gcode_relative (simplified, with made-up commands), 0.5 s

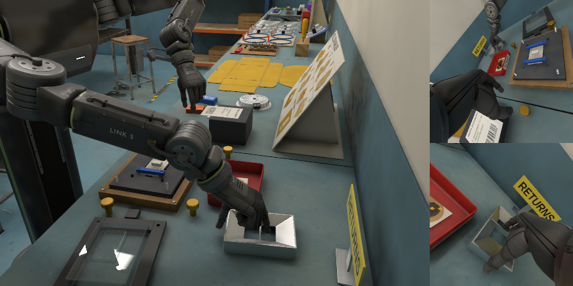R 734 -141 26, 0 0 -100, 94 35 0, 55, tips 13 -7 104, 13 85 105, 6 37 62, -8 34 55, -18 33 50. L 437 132 118, 0 -1 -100, -86 52 0, 22, tips 13 -16 105, 13 -63 105, 5 -37 62, -8 -34 56, -18 -33 50. Base. Camera 929 -600 473, -43 77 -47, 87 49 -1

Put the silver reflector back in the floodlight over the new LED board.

T1 G91 G1 X0.3 Y-0.3 Z-1.4 A0.0 B0.0 C0.0 S47.0
T1 M100 (thumb) -0.2 5.5 0.5
T1 M100 (index) 0.1 -6.6 0.0
T2 G91 G1 X0.8 Y0.4 Z0.1 A0.2 B-0.2 C-0.1 S21.6
